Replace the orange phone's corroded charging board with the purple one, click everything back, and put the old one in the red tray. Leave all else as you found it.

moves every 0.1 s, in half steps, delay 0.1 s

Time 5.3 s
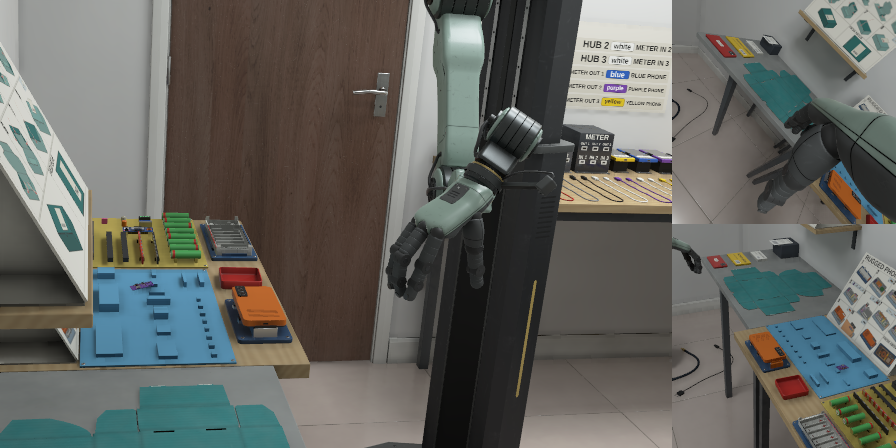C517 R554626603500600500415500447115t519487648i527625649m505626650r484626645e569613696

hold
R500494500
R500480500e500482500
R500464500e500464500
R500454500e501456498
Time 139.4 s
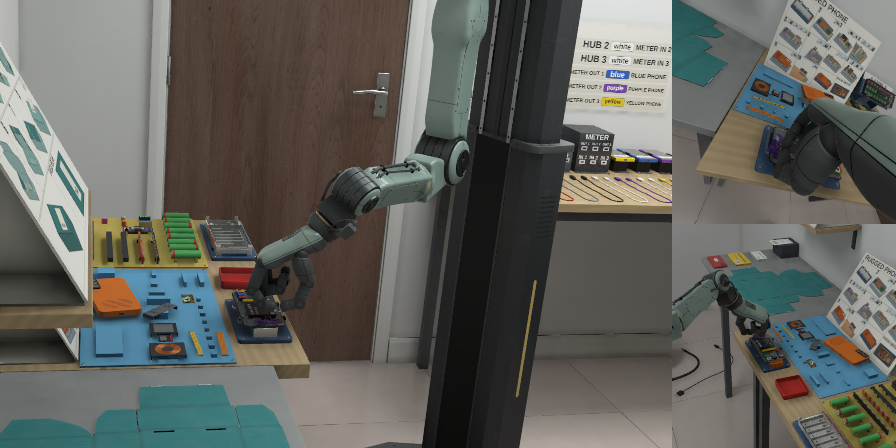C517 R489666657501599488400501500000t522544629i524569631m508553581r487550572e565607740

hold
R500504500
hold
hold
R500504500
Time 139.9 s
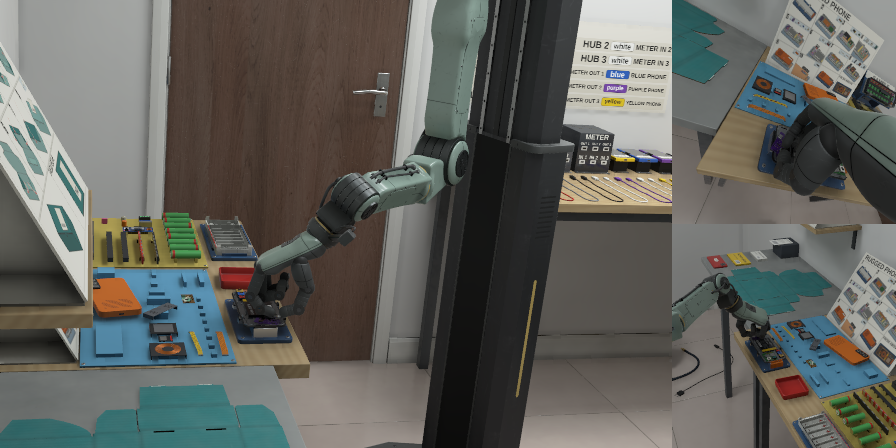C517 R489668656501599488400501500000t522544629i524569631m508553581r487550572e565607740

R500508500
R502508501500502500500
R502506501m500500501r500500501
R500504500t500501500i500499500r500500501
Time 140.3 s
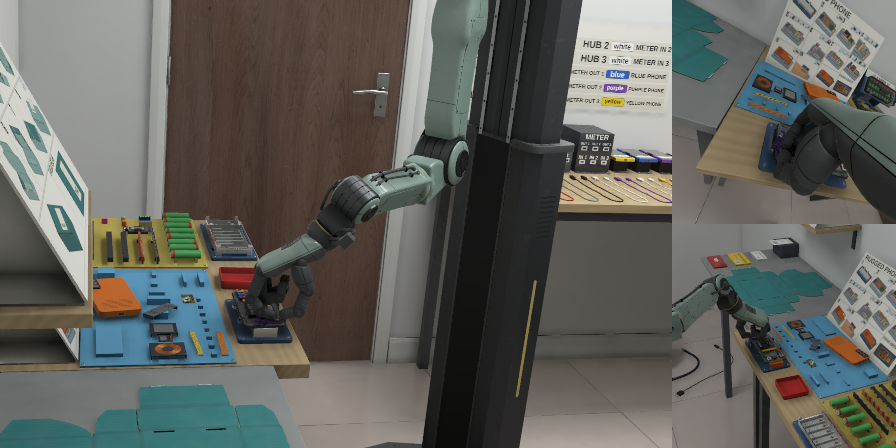C517 R489670656500599488400501501000t522544629i524569631m508553581r487550572e565607740

R500502500t500499500i500501500m500500499r500500499
Rm500500499r500500499
Rt500499500i500502500
Rt500498500
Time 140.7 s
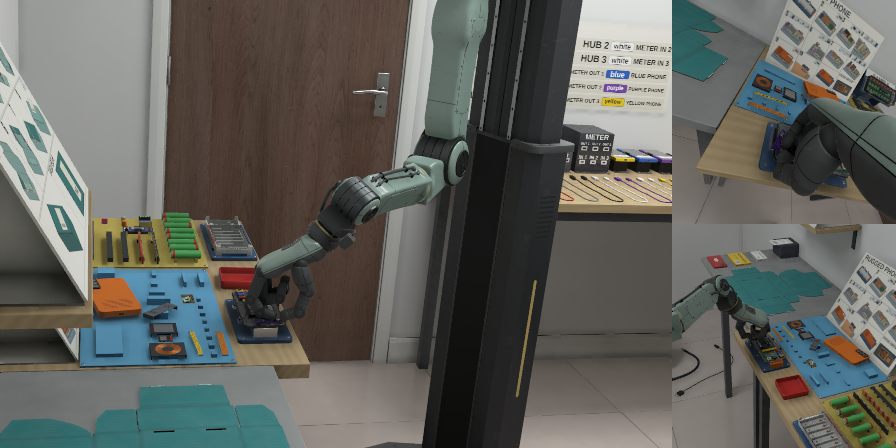C517 R489670656500599488400501501000t522543629i525569630m508553581r487550572e565607740

Rt500497500i499504501
hold
Rt500499500i499504501
hold
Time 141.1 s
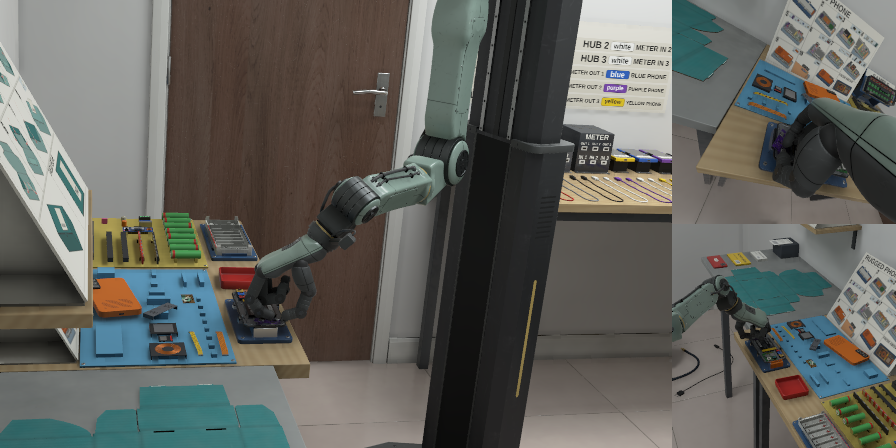C517 R489670656500599488400500501003t522541629i524572630m508553581r487550572e565607740

hold
hold
hold
R500490509
R499480518i500500501
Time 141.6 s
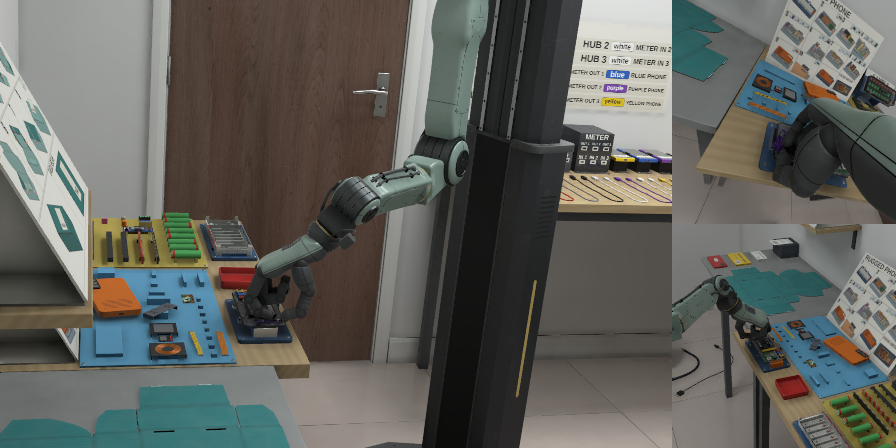C517 R489670656500599488400500501003t522541629i524573631m508553581r487550572e565607741

R501484523i500498500m500500503r500499503
R502492524m500500506r500499505
R501498514m500500506r500499506
R500500504m500500503
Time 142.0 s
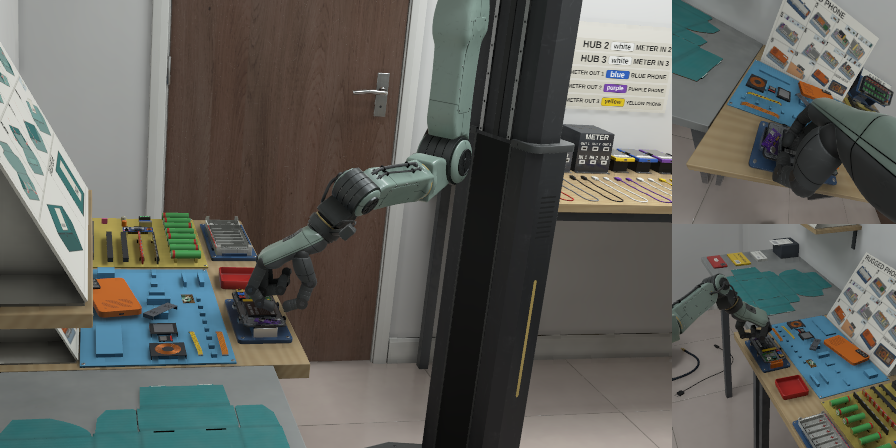C517 R489667661500599488400501501003t522541629i524572631m508552585r487549576e567607744

R500500500502500501500m499500503r500500503
hold
R500500500m500500502
R500500500499500502500
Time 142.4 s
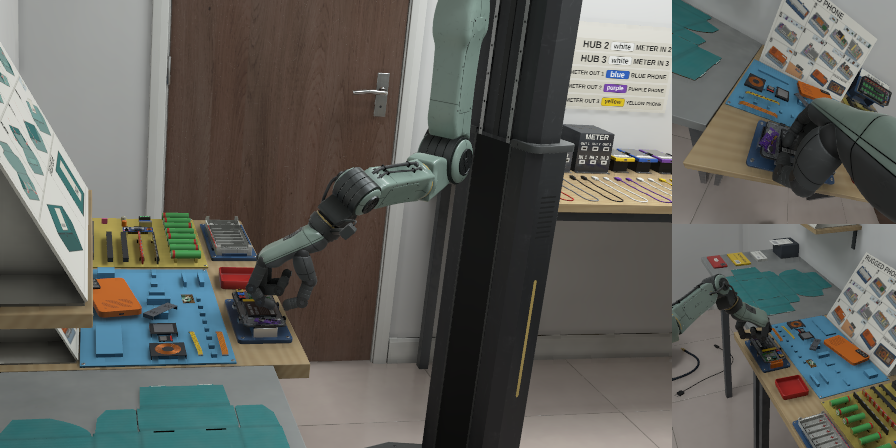C517 R489667661500599489400500501003t522541629i524572631m508552589r487549580e567607744

R500502491496500502500
R500506484491498504500
R499508481490498506500
R500510484493500505500
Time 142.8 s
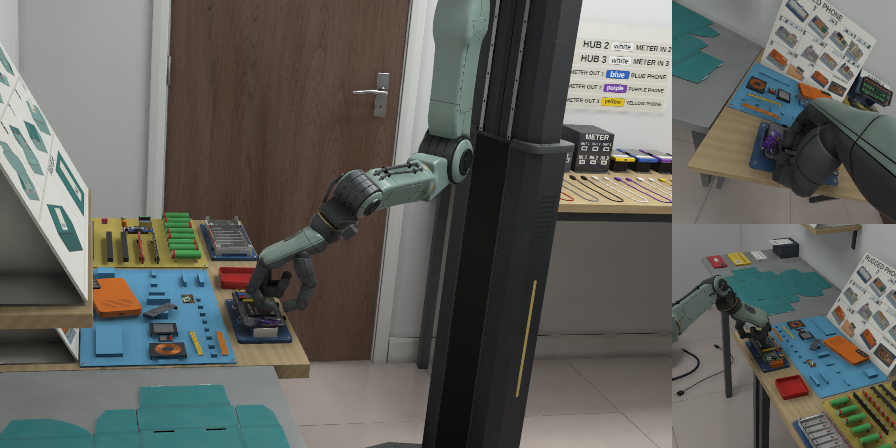C517 R489668659498599484400498500002t522541629i524572631m508552589r487549580e568606744

R501512489
R500514496497500501500
R498510499
hold
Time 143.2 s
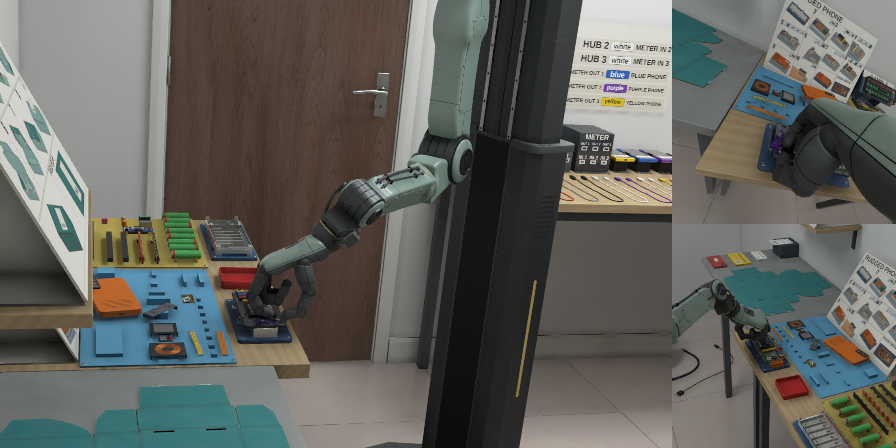C517 R489670657496598481400496500002t522541629i524572631m508552589r487549580e567606744

hold
Rt500502500i500498500
Rt501505500i501495500
Rt500505500
Rt500500499i500498500
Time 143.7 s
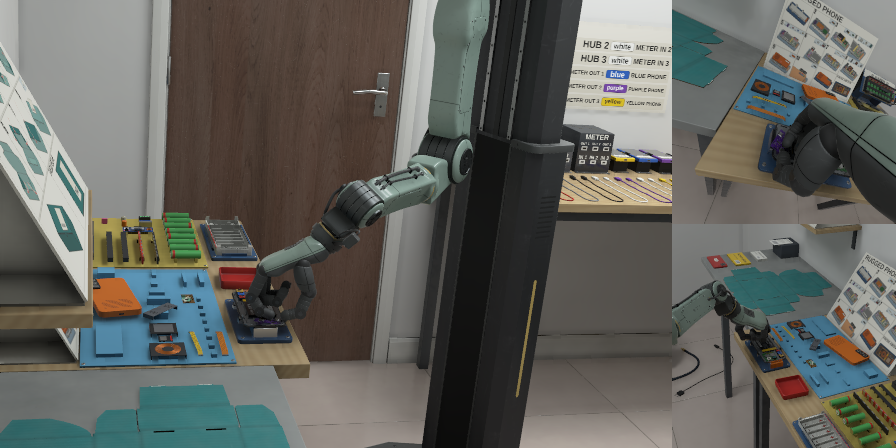C517 R489670657496598481400496500000t522542629i525569631m508552589r487549580e567606744

Rt500501498i500500499r500500499
Rt500503498i500498498m500500497r500500496
Rm500500496
Rm500500496r500500496
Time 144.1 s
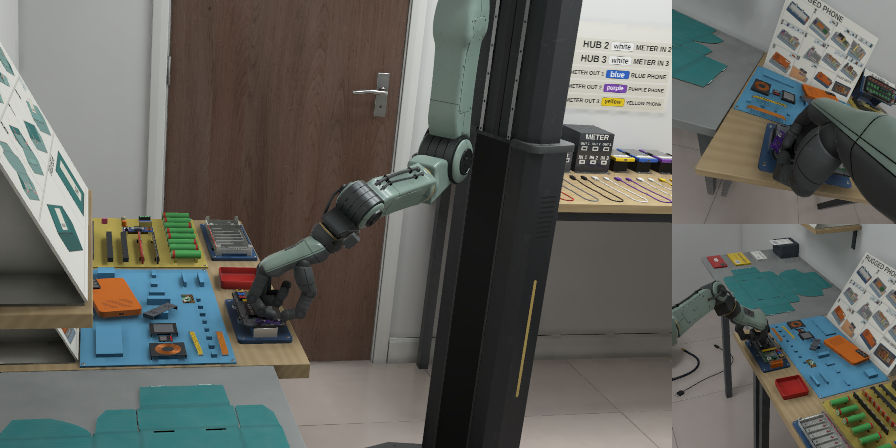C517 R489670657496598481400496500000t522542628i525567630m508552587r487549577e567606744

Rt501504498i501497499m500500496r500500497
Rt501505498m500500496r500500497
R500500500m500500496r500501497
R500494500503500499500m500500496r500501497
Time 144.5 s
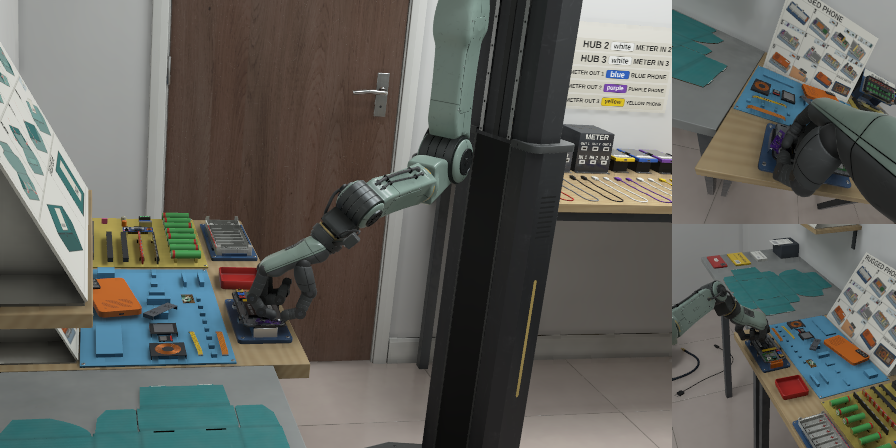C517 R489670657496598481400496500000t522543629i525567630m508552582r487549573e567606744

R498488499505500496500m500500496r500501497
R499484497505500496500i500496498m500500497r500501497
R501484498506500497500m500501497r500501497
R500486500506500497500
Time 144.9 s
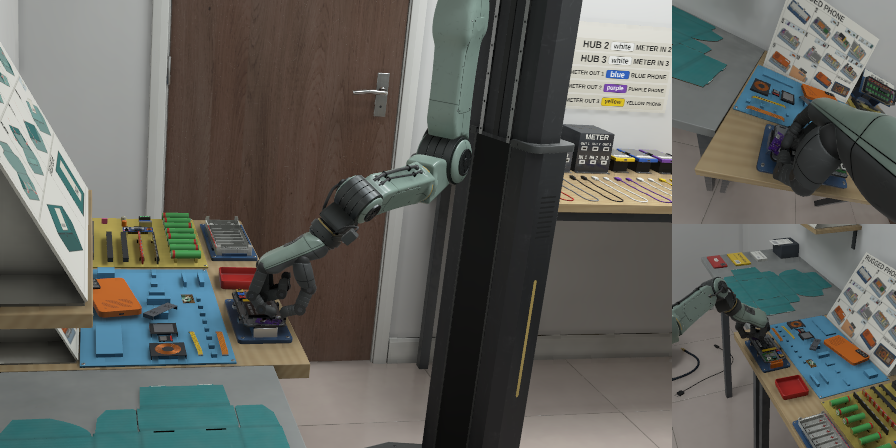C517 R489668657498599484400498501000t522543629i525568630m508552578r487551569e566607742

R498486499506500497500
hold
hold
hold
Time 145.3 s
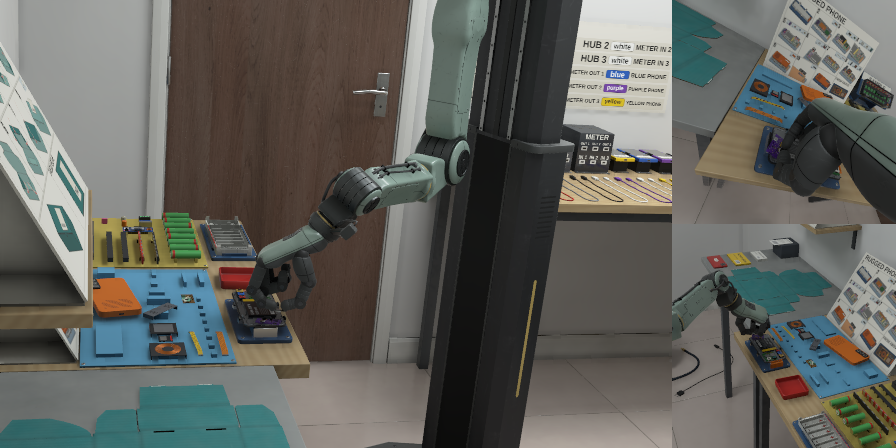C517 R489666657500599488400500500000t522543629i525568630m508553576r487551568e565607741

hold
R499510497
R499518495
R498514496
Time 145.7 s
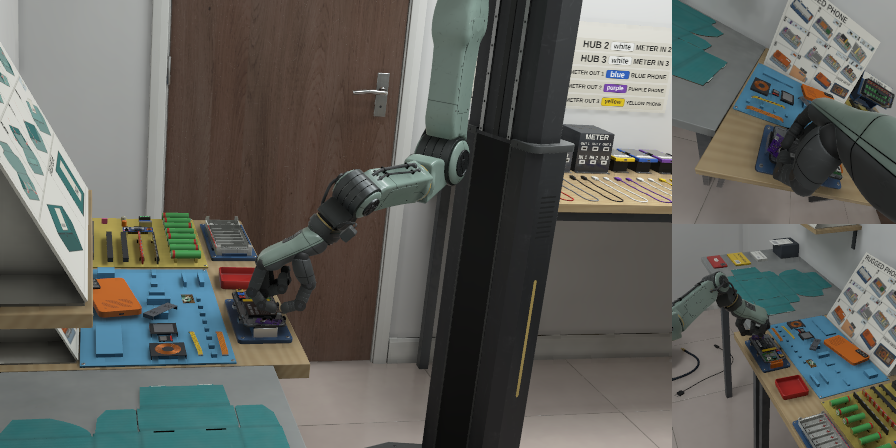C517 R489668656500599488400500500000t522543629i525568630m508553576r487551568e565607740

hold
hold
hold
R500504500
R500506500
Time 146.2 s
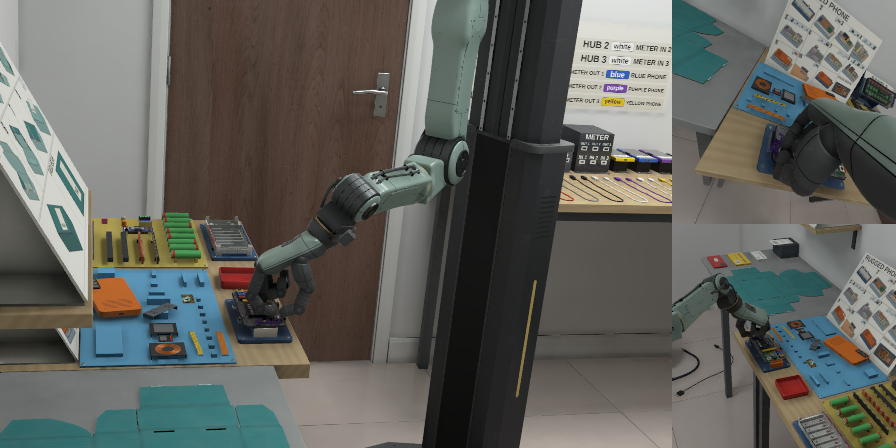C517 R489668656500599488400500500000t522543629i525568630m508553576r487551568e565607740

R500508500
R502508501t500503499i501497499r500501500
Rt500501500i500499500r500501500
Rt500499500i500501500r500499500
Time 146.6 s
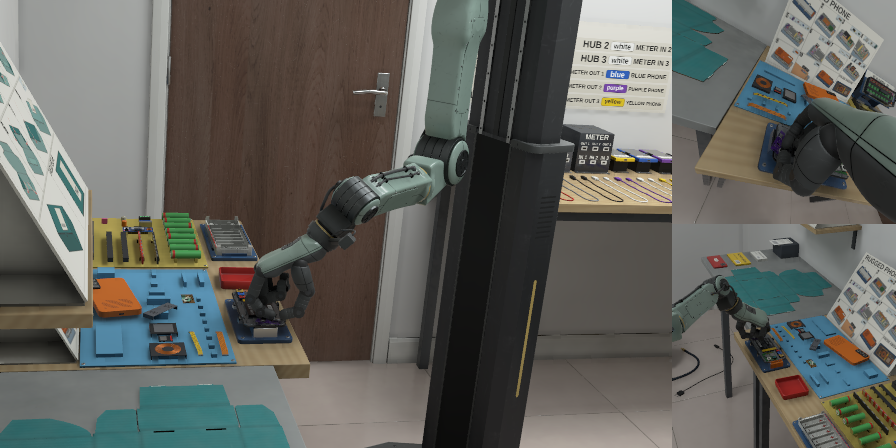C517 R489670656500599488400500500000t522543629i525568630m508553576r487552568e565607740

Rr500499500
Rt500498500i500502500
hold
Rt500498500i499503500
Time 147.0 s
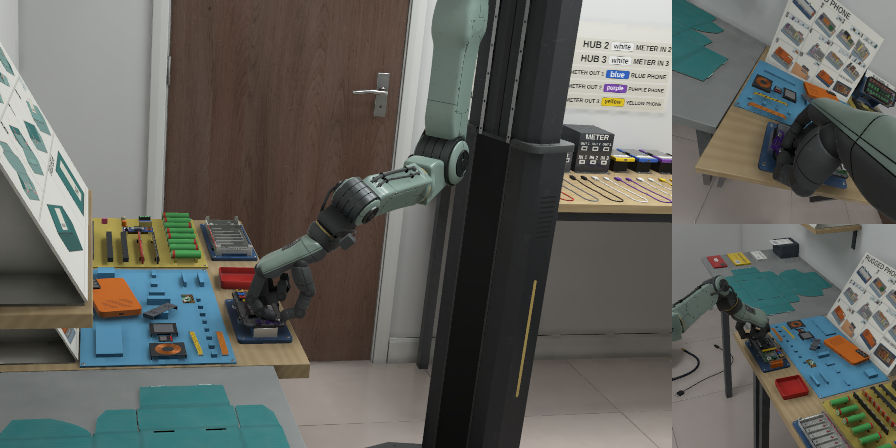C517 R489670656500599488400500500002t522541629i524570630m508553576r487551568e565607740

hold
hold
hold
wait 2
R501502498
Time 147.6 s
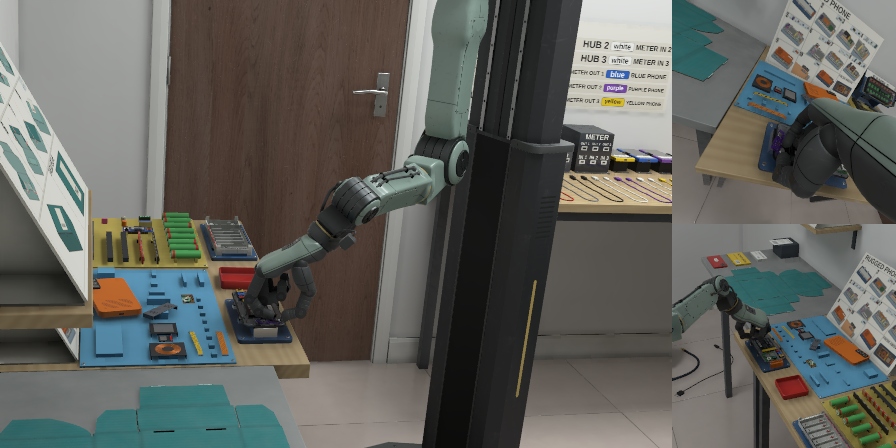C517 R489670656500599488400500500003t522540629i524571630m508553576r487551568e565607740

Rt500503500i500499501m500499514r500498512
Rt500506500i500496501
hold
Rt500504500i500495500
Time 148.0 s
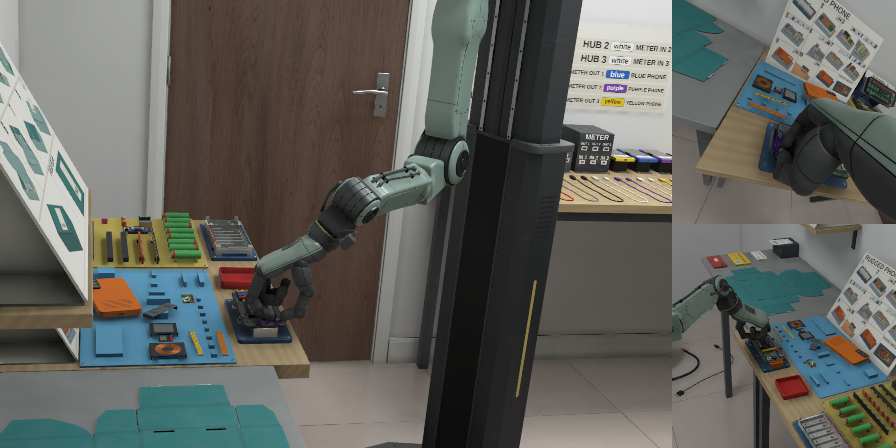C517 R489670656500599488400500500000t522544629i524569631m508552589r487549579e565607740

Rt500500499i500499500
Rt501503497i501497498m500500498r500500499
Rt501505496i501496497m500499496r500500496
R500496500t501505497
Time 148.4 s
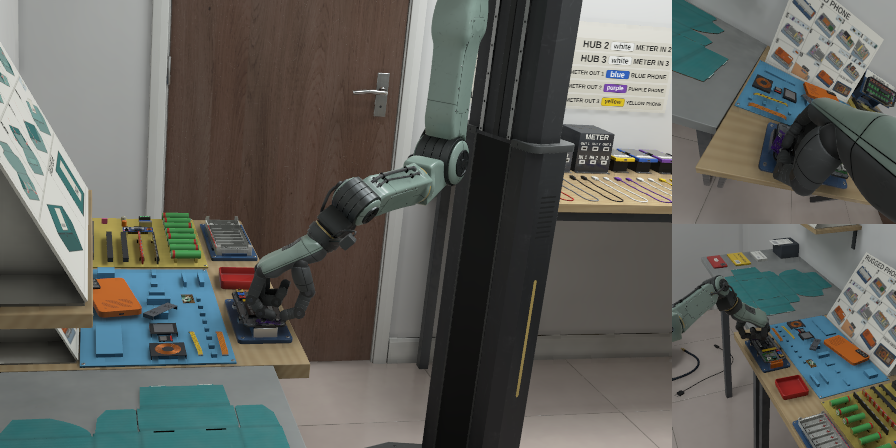C517 R489670656500599488400500500000t522543629i525568630m508552588r487549578e565607740

R500488500m500500496r500500496
R500484500m500500496r500500497
R500486500t500505498m500500496r500500497
R500492500t500504498i500496499m500500496r500501497
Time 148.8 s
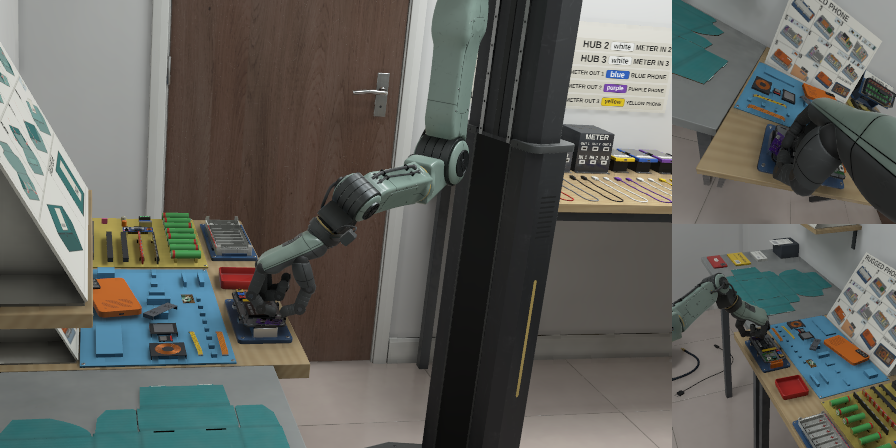C517 R489667656500599488400500500000t522543629i525568630m508552583r487549573e565607740

Rt500503499i500498500m500500497r500501497
R500500500m500501498
Rm500501500r500500501
R496498500i501498498m500501502
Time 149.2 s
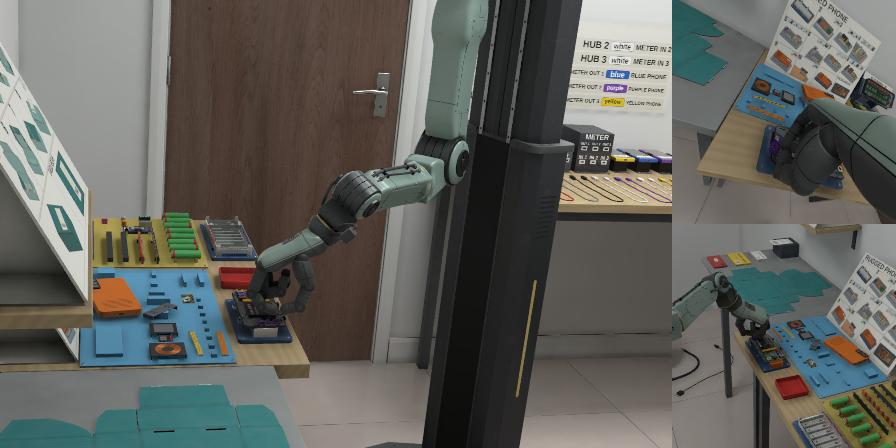C517 R489667656500599488400500500000t522544629i524568631m508553580r487550571e565607740

R478498502
R456500505
R430502506
R411500507
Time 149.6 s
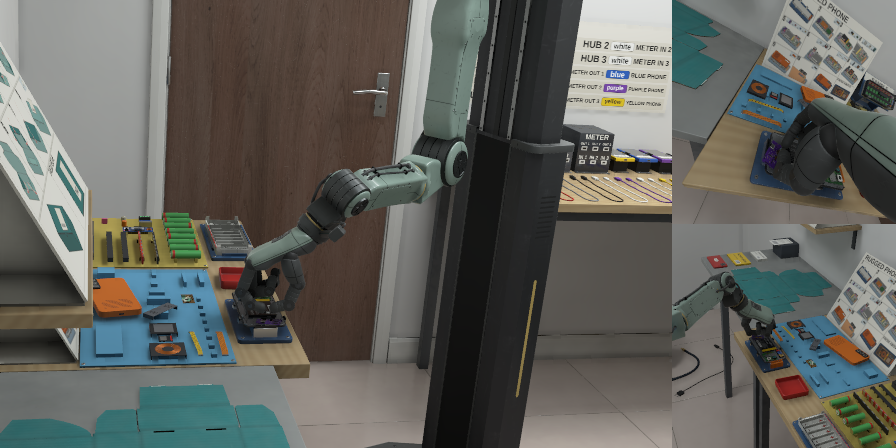C517 R480667657500599488400500500000t522544629i525568630m508553582r487550572e562607736

R402498506
R399500507i500497499m500500499
R402506506t500504498i500496498r500501499
R411516507m500500497r500501498
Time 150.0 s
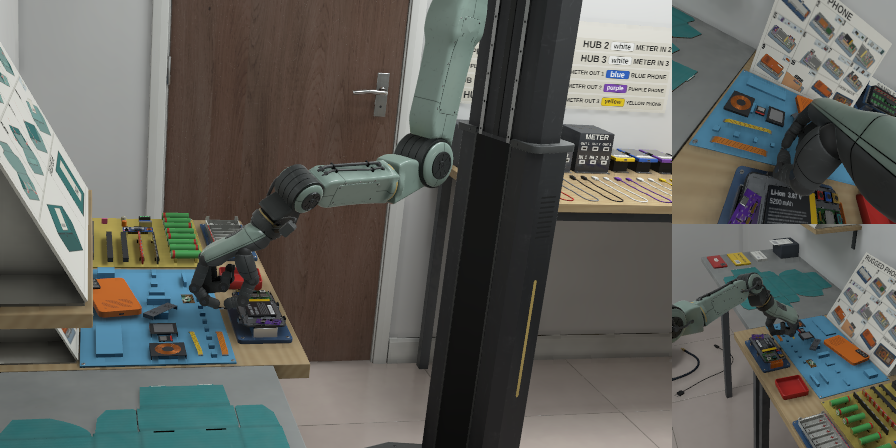C517 R458668658501599488400501500000t522544629i525568631m508553581r487550572e551605727

R437532506i501495498m500500497r500501497
R466542504m500500497r500501497
R487538502m500501498
R498524499i500497498
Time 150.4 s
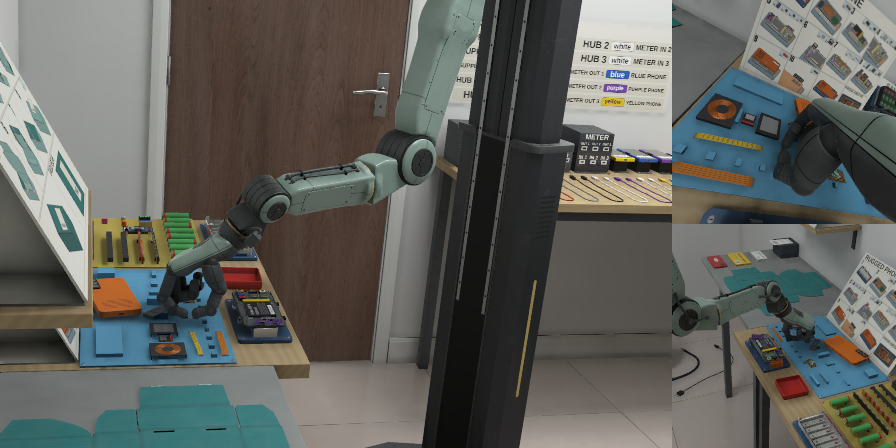C517 R449676659500599488400500500000t522544629i525568631m508553577r487551568e545603723

R503512499t500501499i500499499m500500501r500500501
Rt500499500i500501500
hold
Rt500498500i500502500
